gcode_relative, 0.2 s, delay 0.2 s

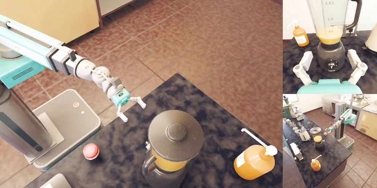R 221 -714 249, -1 -100 -8, -100 1 0, 70. Camera -2 -988 890, 38 42 -83, 74 -67 0

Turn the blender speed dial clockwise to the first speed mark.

G91 G1 X-0.1 Y-0.1 Z-19.0
